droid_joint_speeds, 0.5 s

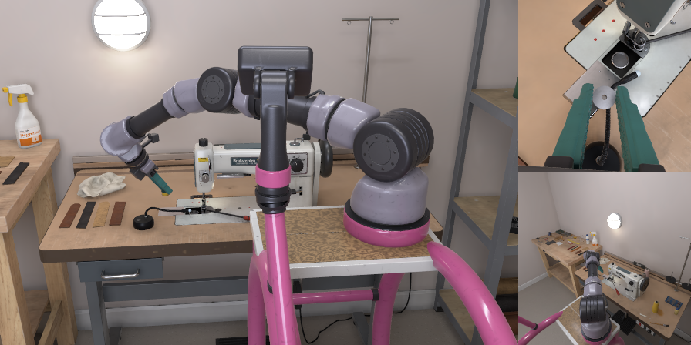R joints -47 79 17 45 154 -90 154, 771 417 96, 35 -46 -82, -79 -61 0, 24. Camera -789 278 822, 91 -9 -40, -10 -100 0

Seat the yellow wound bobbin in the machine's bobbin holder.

[0.10, 0.13, 0.09, -0.20, 0.15, -0.27, 0.31, 0.74]
